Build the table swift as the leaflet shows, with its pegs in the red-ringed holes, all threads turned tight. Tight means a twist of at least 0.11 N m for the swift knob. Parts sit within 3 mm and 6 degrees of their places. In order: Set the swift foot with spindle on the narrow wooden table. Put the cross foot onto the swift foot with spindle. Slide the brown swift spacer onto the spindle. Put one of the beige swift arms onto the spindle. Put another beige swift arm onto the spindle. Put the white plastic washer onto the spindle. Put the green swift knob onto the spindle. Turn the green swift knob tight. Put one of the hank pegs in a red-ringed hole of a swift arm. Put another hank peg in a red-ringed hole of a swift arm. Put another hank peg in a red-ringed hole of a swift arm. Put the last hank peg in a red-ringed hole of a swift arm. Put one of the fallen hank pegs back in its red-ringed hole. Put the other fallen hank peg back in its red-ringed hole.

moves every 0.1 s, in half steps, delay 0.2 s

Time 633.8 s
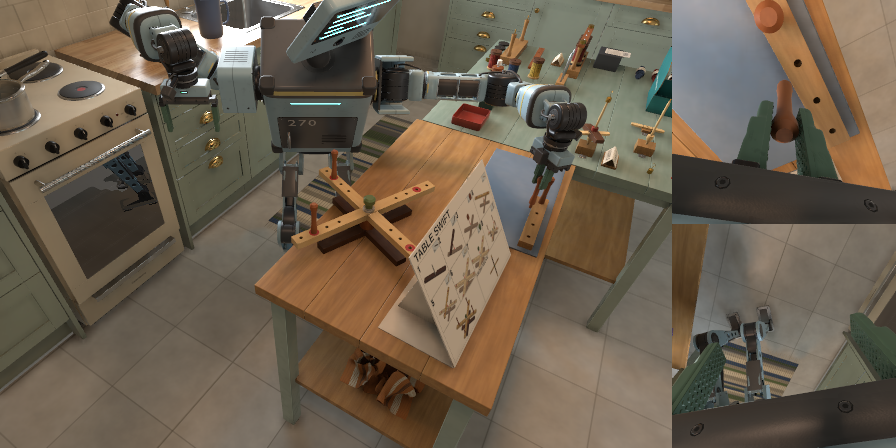C542 R412646510500600499400500495110e366597572 L648682509500600500527500404020e637645584

L395478525501518501500
L395480525501518501500
L393480525500518503500
L393478525500520503500
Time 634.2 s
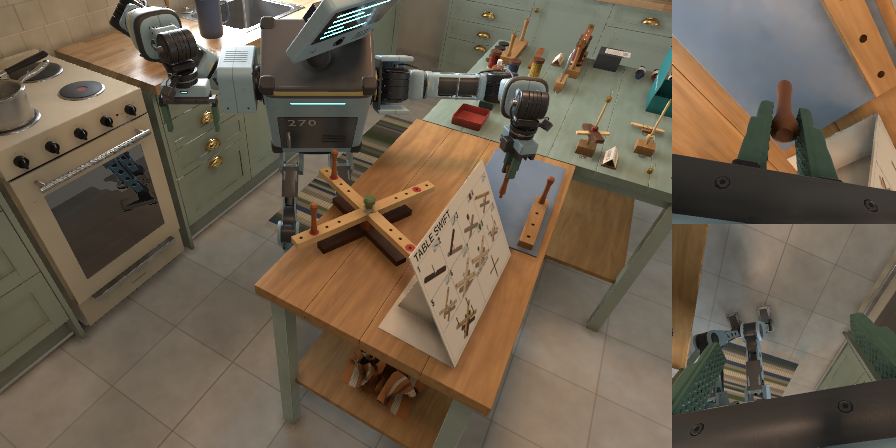C542 R412646510500600499400500495110e366597572 L625677514501600500514500401020e638645587

Re501500501 L393478525501520501500e495482480
L391478520501518501500e494476470
L391478510501520501500e489470453
L391482499501522501500e484466438
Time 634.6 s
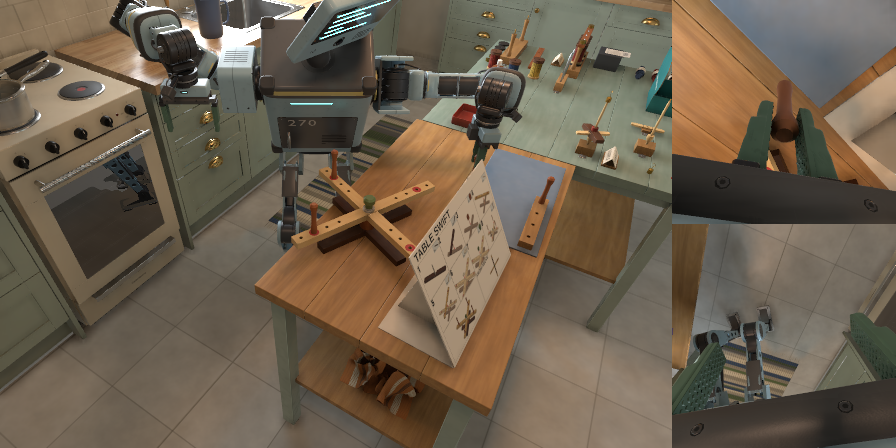C542 R412646510500600499400500495110e366597572 L602672520501600500499500400020e637642583

L395484477500524503500e474456424
L401486457501526501500
L415490437501526501500
L429496419500526503500
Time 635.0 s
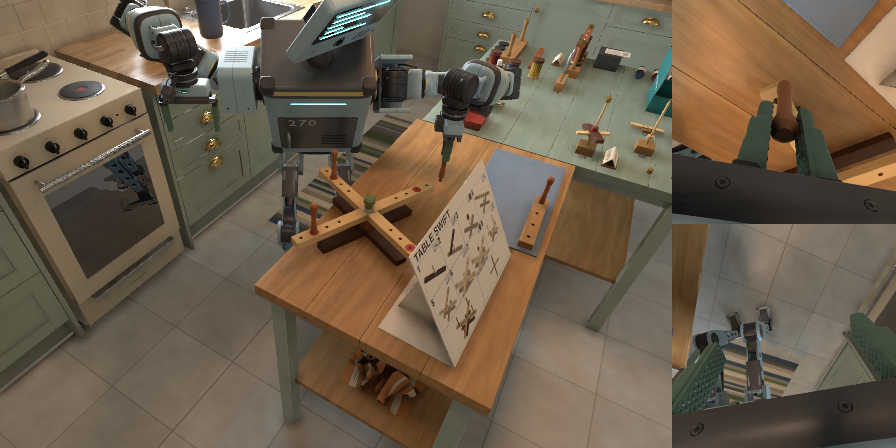C542 R412646510500600499400500495110e366597572 L582668519501600500485500401020e634636572

L448500407500524503500
L461504398500522500500e446482422
L472506393499520499500e444484429
L480506391499518499500
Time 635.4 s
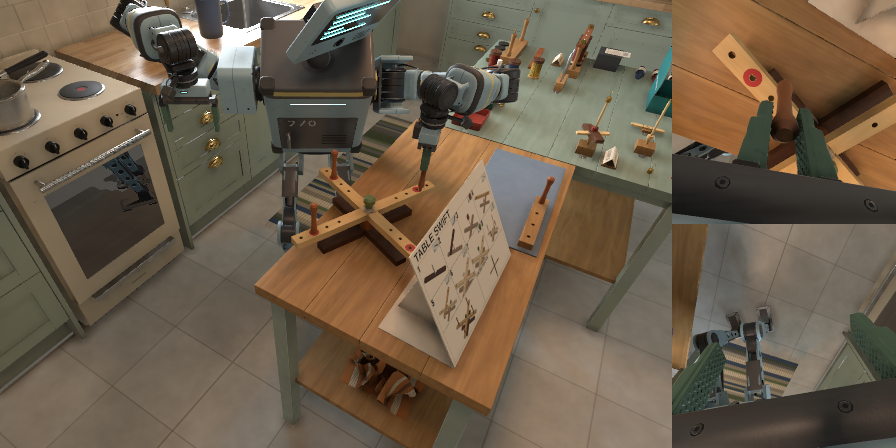C542 R412646510500600499400500495110e366597572 L565667500500600501464501407020e620628548

L482508392499518501500
L482508392499518501500
L482508392499518499500
L482508394499518499500
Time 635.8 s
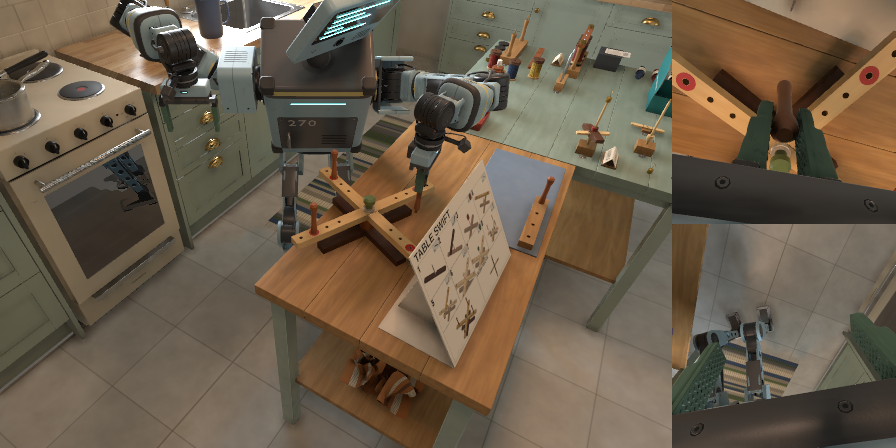C542 R412646510500600499400500495110e366597572 L561668479500600501453501412020e610628537

L487506412499516499500
L492504437497510500500
L499500466497506500500
L502500487
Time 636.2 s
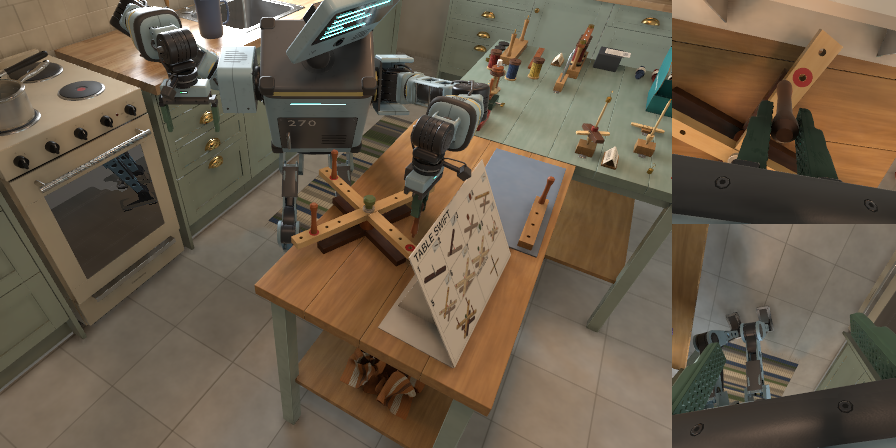C542 R412646510500600499400500495110e366597572 L556670458500600501442501419020e593629524

hold
hold
L497510503
L494518505
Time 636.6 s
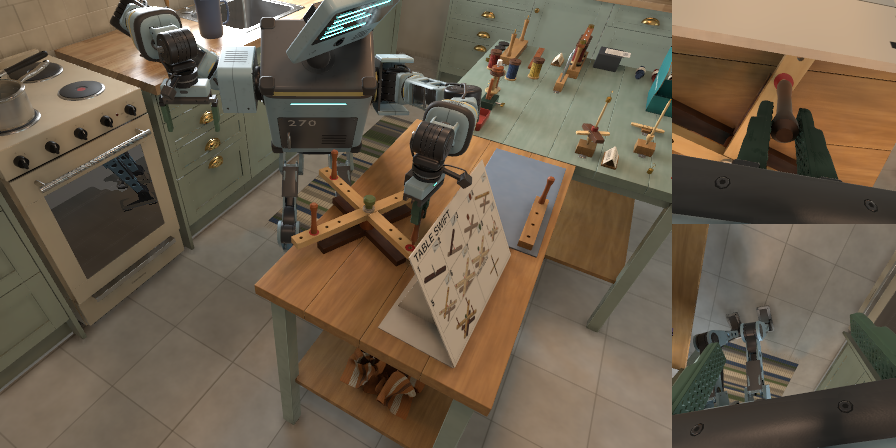C542 R412646510500600499400500495110e366597572 L556670453500600500440500420020e589629522

L496520504
L499518501
L500516500
L500514500e501496501
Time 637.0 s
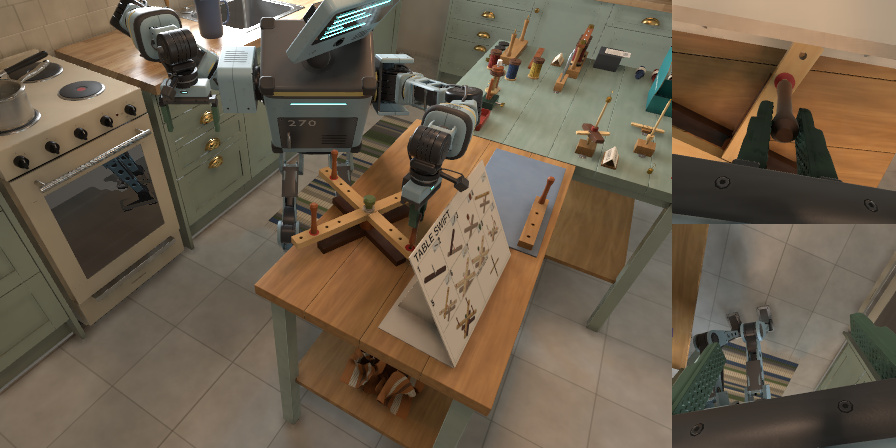C542 R412646510500600499400500495110e366597572 L555674454500600500440500420020e590631522

L500508500e500498500
hold
hold
L500500500
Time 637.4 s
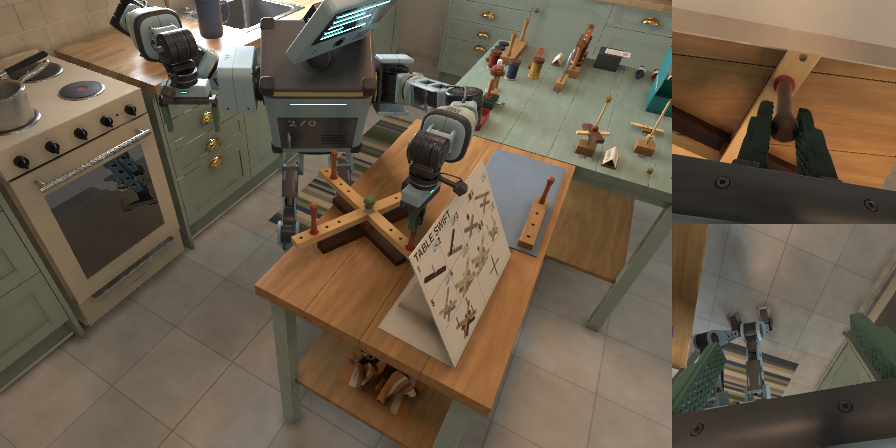C542 R412646510500600499400500495110e366597572 L555676454500600500440500420020e590631522

L500502500
L500510500
L500516500
L500514500
L500506500500500500520
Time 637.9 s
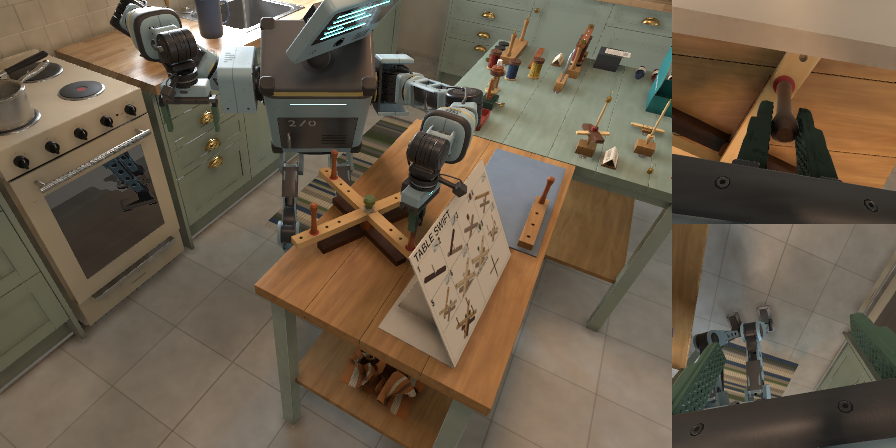C542 R412646510500600499400500495110e366597572 L555678454500600500440500420020e591632522

L500500500
hold
hold
hold
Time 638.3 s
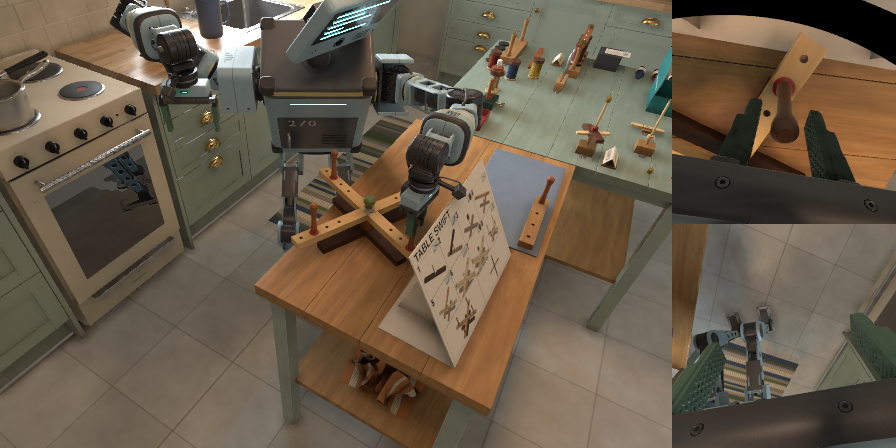C542 R412646510500600499400500495110e366597572 L555678454500600500440500420040e591633522

hold
hold
hold
hold
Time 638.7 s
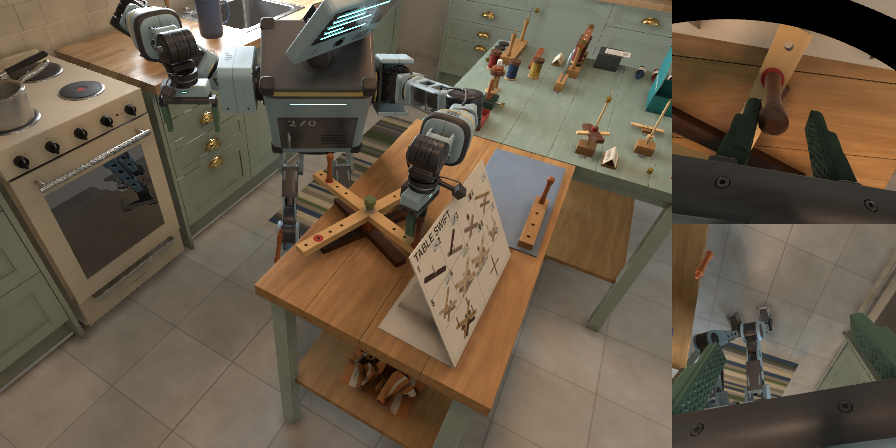C542 R412646510500600499400500495110e366597572 L555678454500600500440500420040e591633522

hold
hold
hold
hold
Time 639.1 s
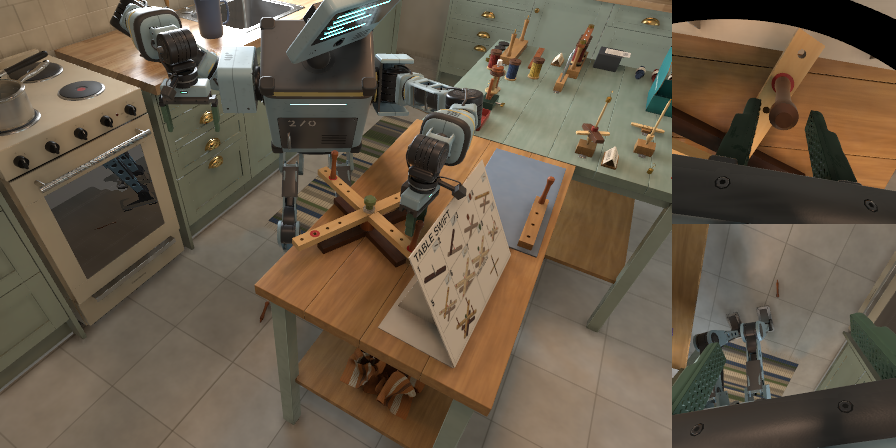C542 R412646510500600499400500495110e366597572 L555678454500600500440500420040e591633522

hold
hold
hold
hold
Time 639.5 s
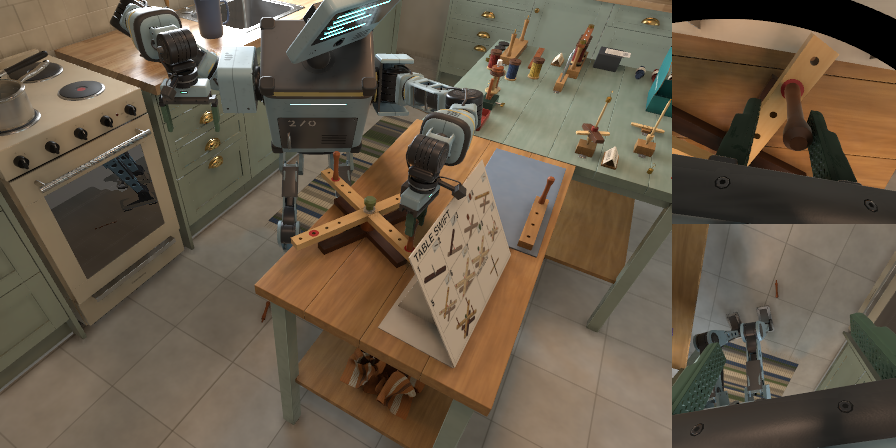C542 R412646510500600499400500495110e366597572 L555678454500600500440500420040e591633522

hold
hold
hold
hold
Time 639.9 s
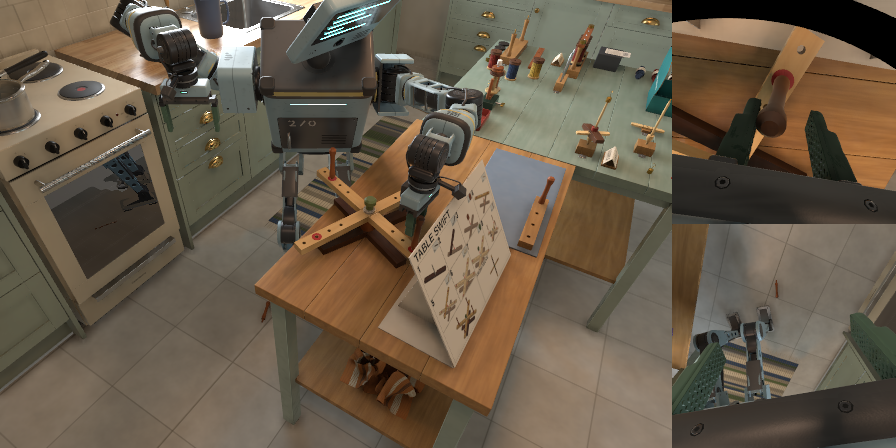C542 R412646510500600499400500495110e366597572 L555678454500600500440500420040e591633522

hold
hold
hold
hold
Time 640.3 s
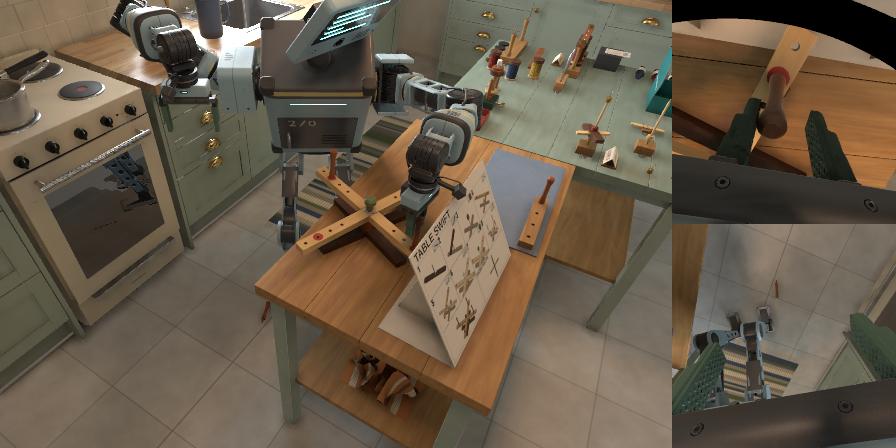C542 R412646510500600499400500495110e366597572 L555678454500600500440500420040e591633522

hold
hold
hold
hold
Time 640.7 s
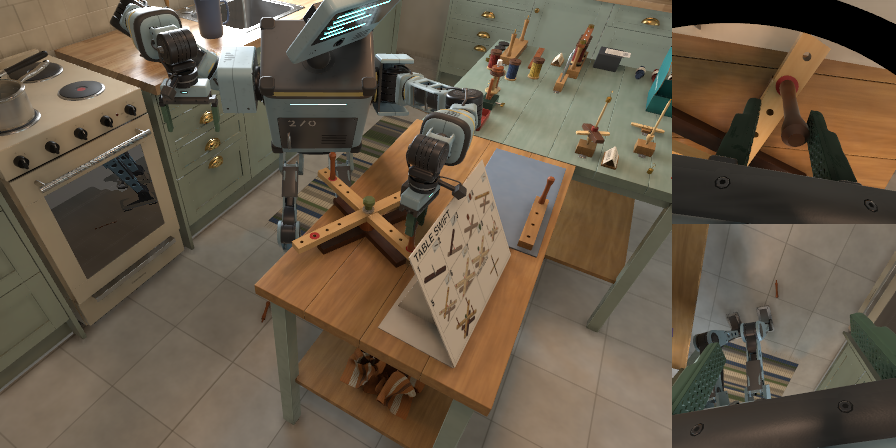C542 R412646510500600499400500495110e366597572 L555678454500600500440500420040e591633522

hold
hold
hold
hold
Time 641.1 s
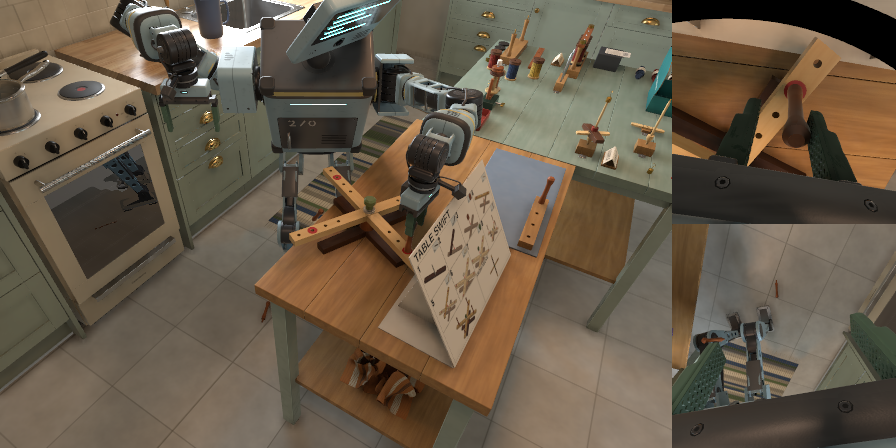C542 R412646510500600499400500495110e366597572 L555678454500600500440500420040e591633522

hold
hold
hold
hold
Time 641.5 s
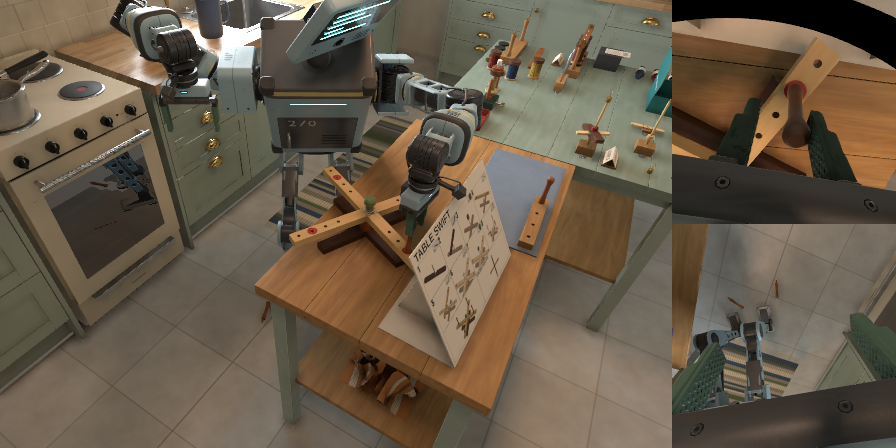C542 R412646510500600499400500495110e366597572 L555678454500600500440500420040e591633522

hold
E495501
E476506
E445514
E411522
E383529
E368532
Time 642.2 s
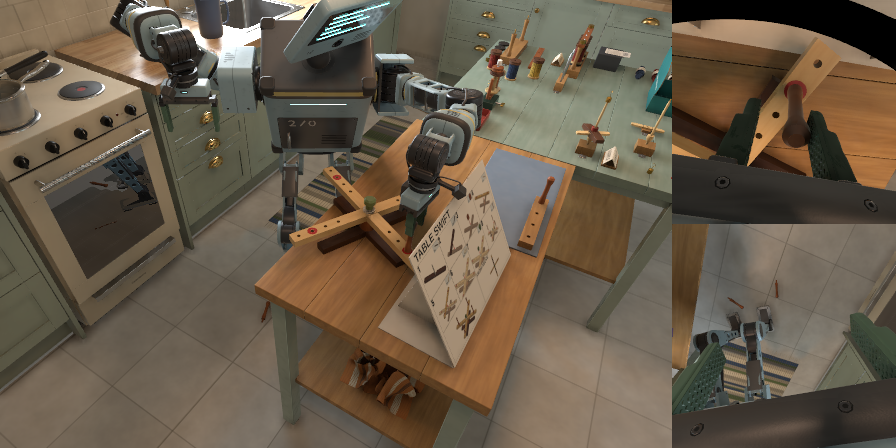C542 R412646510500600499400500495110e366597572 L555678454500600500440500420040e591633522

E368532
E383529
E412522
E448513
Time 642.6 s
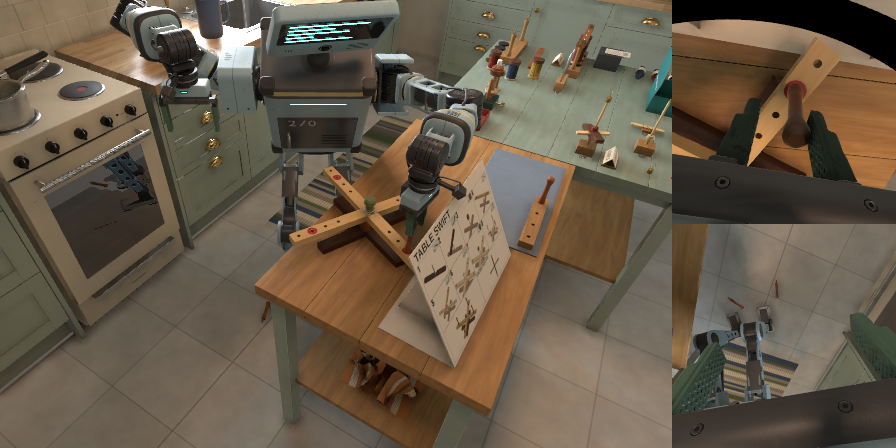C542 R412646510500600499400500495110e366597572 L555678454500600500440500420040e591633522

hold
hold
hold
hold
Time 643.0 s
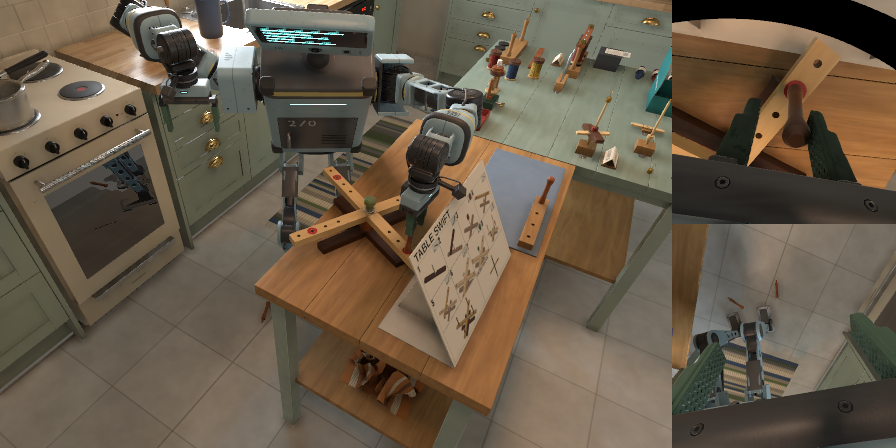C542 R412646510500600499400500495110e366597572 L555678454500600500440500420040e591633522

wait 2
E503499
E519495
E549488
E583480
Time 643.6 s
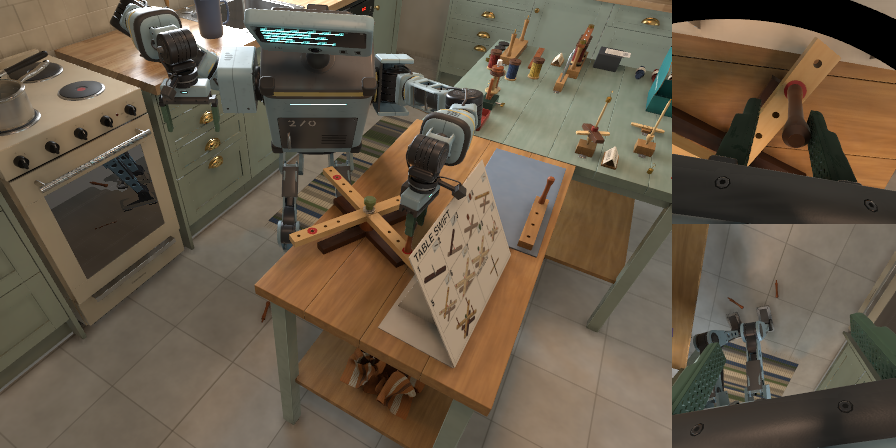C542 R412646510500600499400500495110e366597572 L555678454500600500440500420040e591633522

E612473
E630468
E633467
E621470
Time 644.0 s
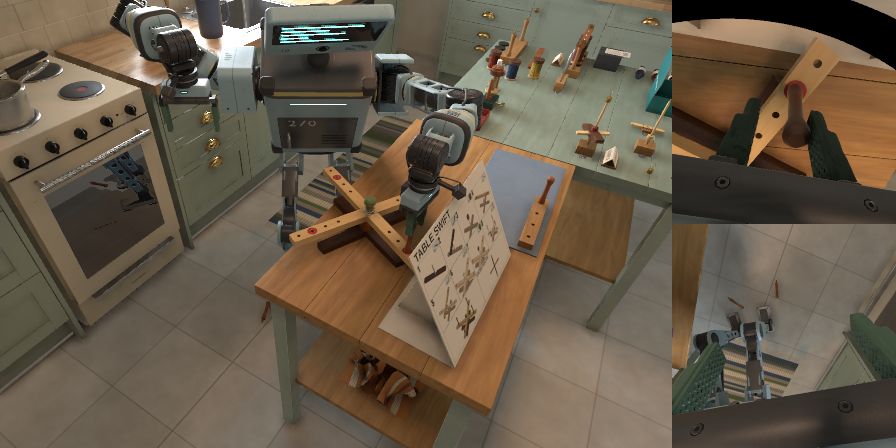C542 R412646510500600499400500495110e366597572 L555678454500600500440500420040e591633522

E595477
E559486
hold
hold
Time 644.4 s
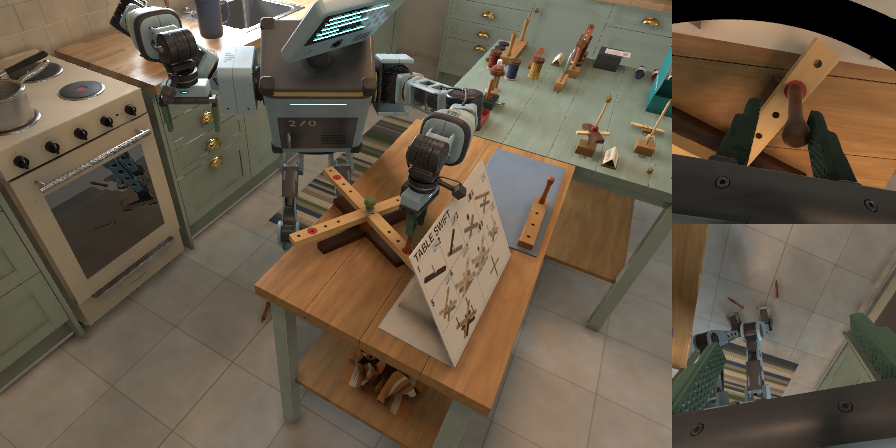C542 R412646510500600499400500495110e366597572 L555678454500600500440500420040e591633522

hold
hold
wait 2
L497500497
L495500494
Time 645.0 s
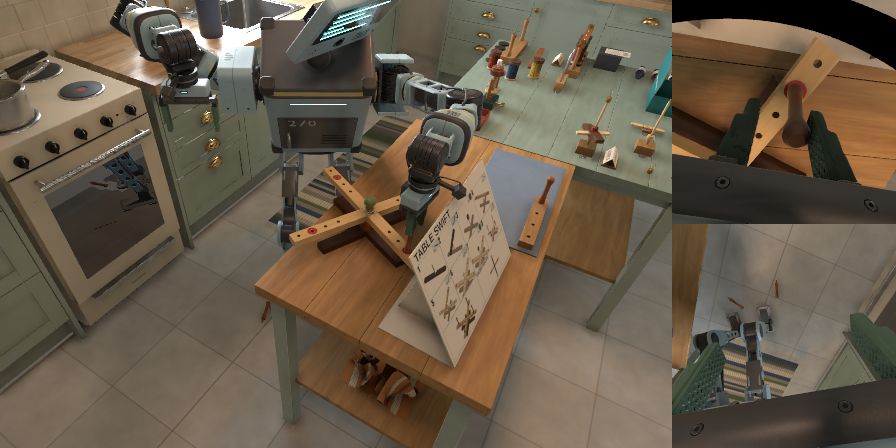C542 R412646510500600499400500495110e366597572 L555678454500600500440500420040e591633522

L493500493
L492500491
L492500491
L493496493500500500506
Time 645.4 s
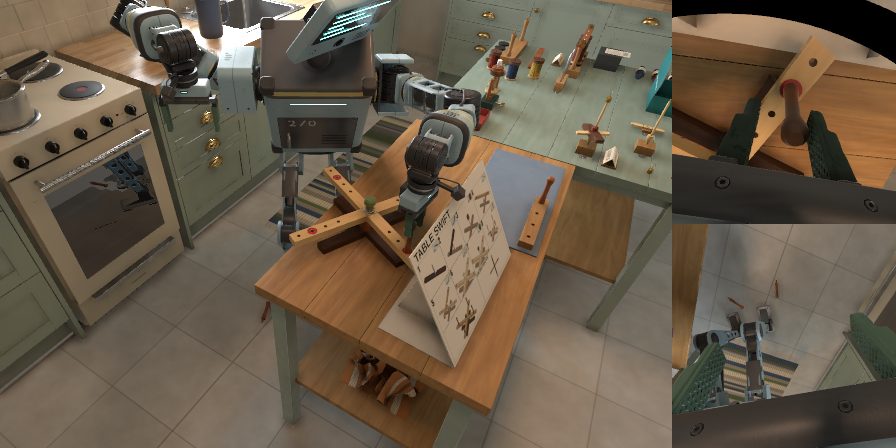C542 R412646510500600499400500495110e366597572 L553678452500600500440500420040e589633521

L493472498
L488452511
L463466539500498500500
L446494568500494500500
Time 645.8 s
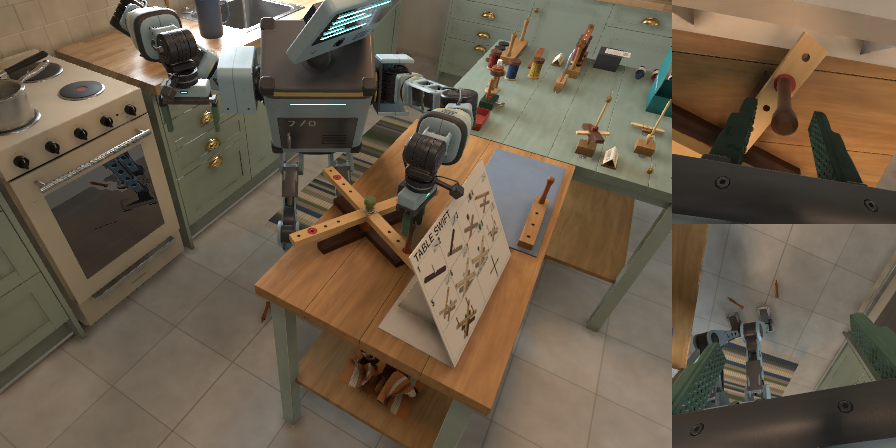C542 R412646510500600499400500495110e366597572 L551673452500600500440500420046e587630520

L475510585500490500500e558496531
L520516593500486500500e583496549
L552520593501482501500
L565522589501482501500
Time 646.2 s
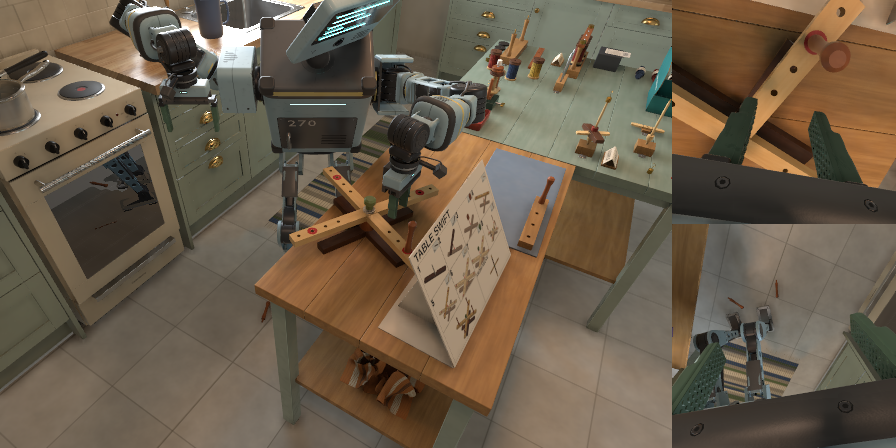C542 R412646510500600499400500495110e366597572 L547674469501600499445500416046e598629527

L571520587501482501500
L572520586501482501500
L572520586501482501500
L574520584503484500500
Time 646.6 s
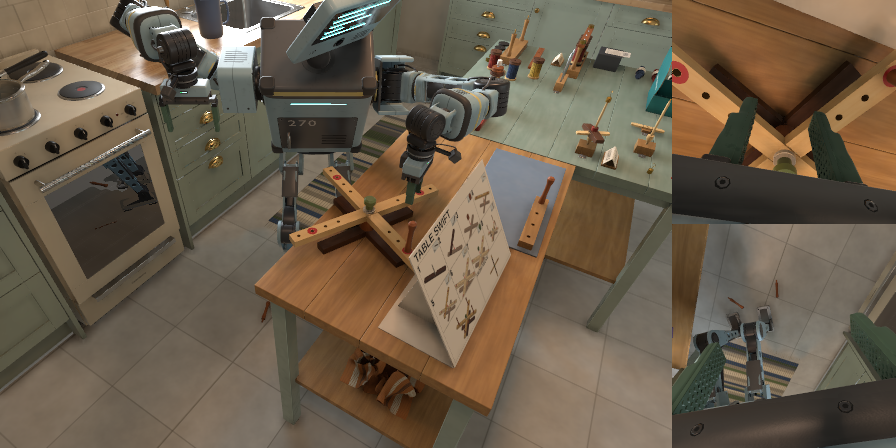C542 R412646510500600499400500495110e366597572 L562678488500600499457499410046e617632542

L575518583501484499500e559518592
L578518580500482500500
L581516575501484501500
L589514568503486500500
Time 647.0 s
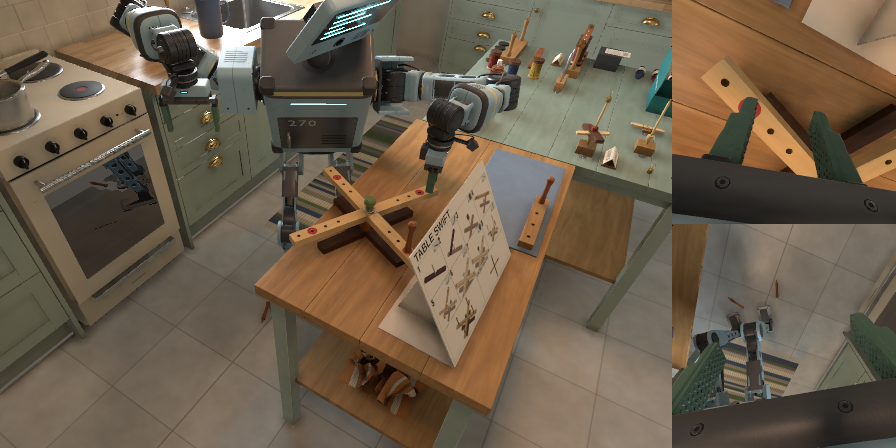C542 R412646510500600499400500495110e366597572 L576682504500600499467499406046e627636557

L595510557501488499500
L600508547501488499500
L604504538501490499500
L606500528501494499500
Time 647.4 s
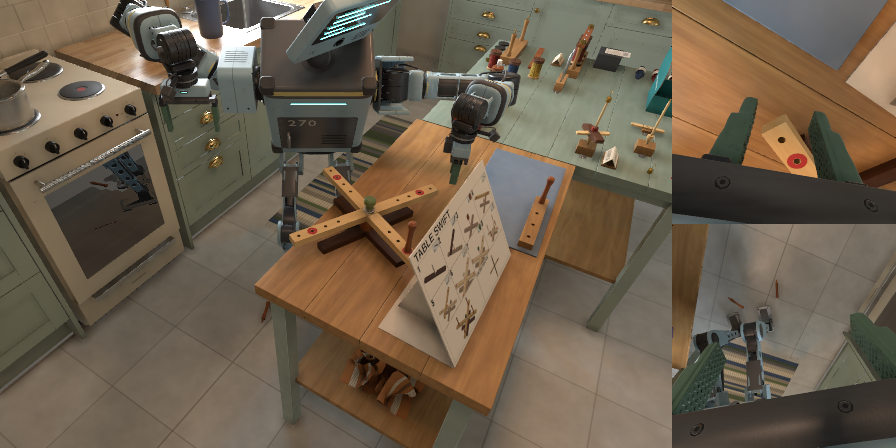C542 R412646510500600499400500495110e366597572 L599685519500600500478500402046e637645584

L610498517501496499500
L612494507500496500500
L612492498
L612490493500500497496
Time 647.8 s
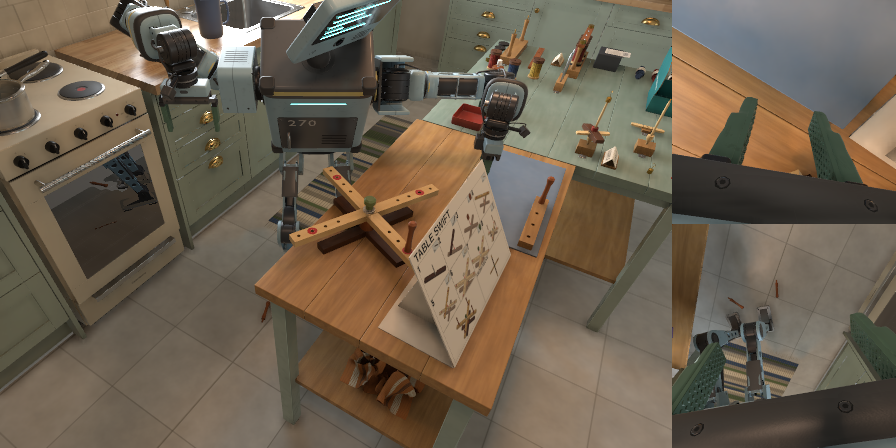C542 R412646510500600499400500495110e366597572 L619684523500600500482500402046e638649594

L611490488
L611488485
L611488485
L607488487
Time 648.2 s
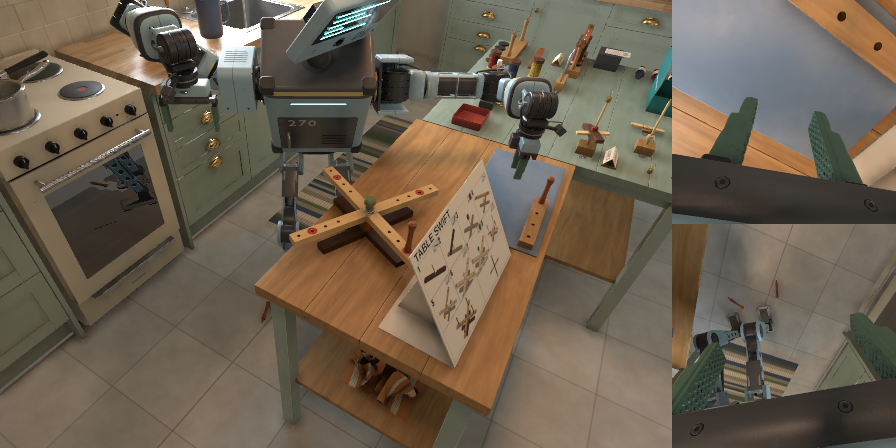C542 R412646510500600499400500495110e366597572 L647682521499600500482500402046e638649595

L587490489
L564494490
L534496493500500497500
hold
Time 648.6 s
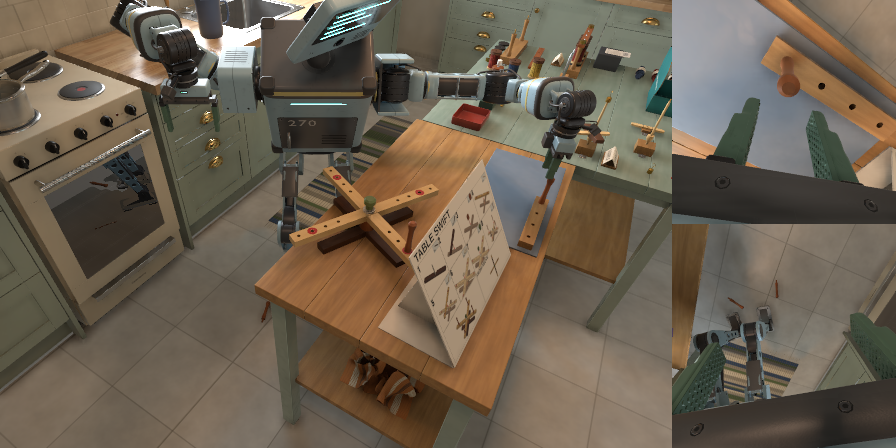C542 R412646510500600499400500495110e366597572 L666680519499600500482500402042e638647588

hold
hold
hold
hold
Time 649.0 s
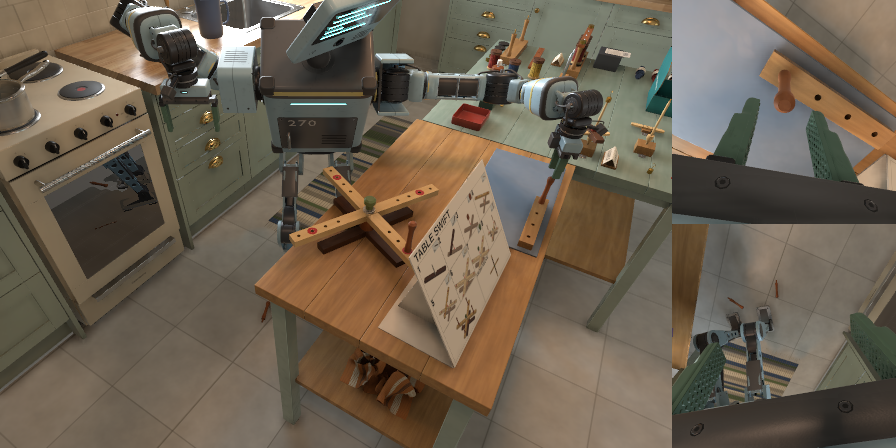C542 R412646510500600499400500495110e366597572 L667680519500600500482500402042e638646587

L501516499
L501532499
L500540500
L501540501
L501536501
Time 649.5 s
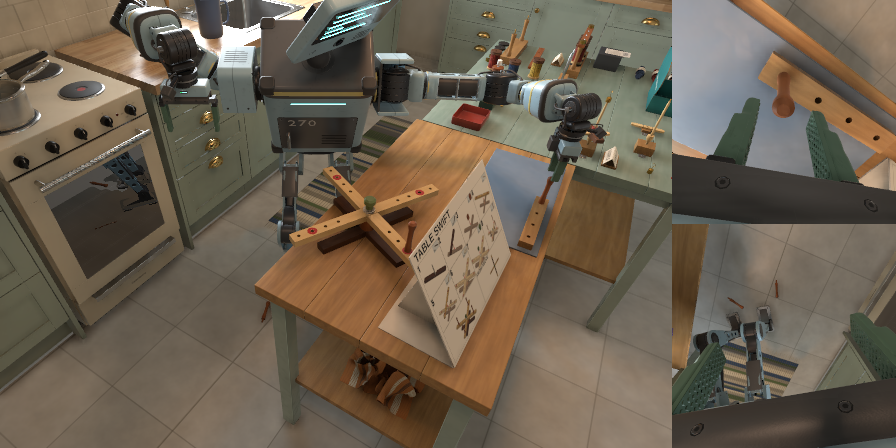C542 R412646510500600499400500495110e366597572 L667684519500600500482500402042e638647588

L500532500
L500518500
L500506500
hold
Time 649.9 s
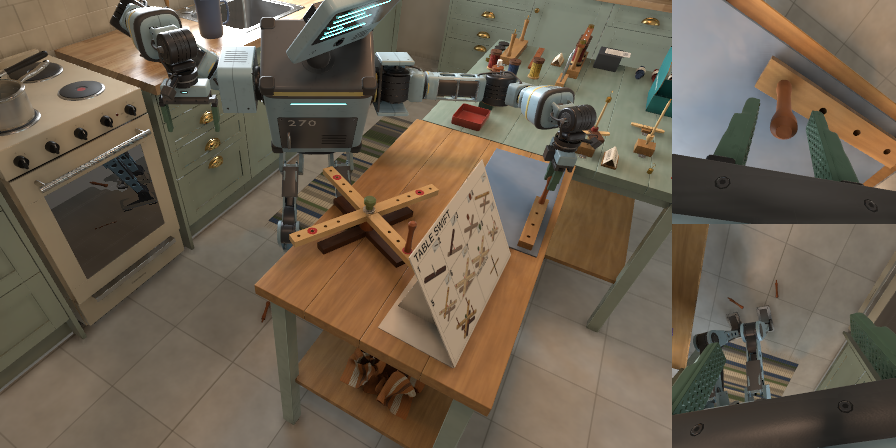C542 R412646510500600499400500495110e366597572 L668692519500600500483500402042e638648589

L500500500500500500476
hold
hold
hold
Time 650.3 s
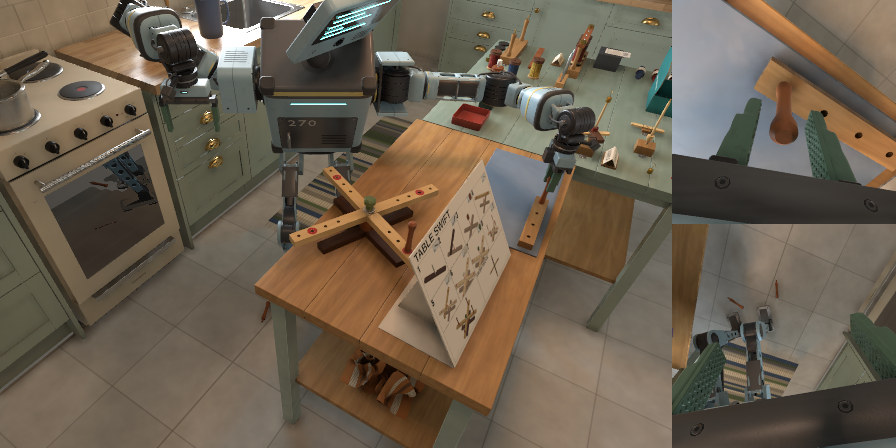C542 R412646510500600499400500495110e366597572 L668692519500600500483500402033e638648590

hold
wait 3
L499482499
L497464500
L483460502500496500500
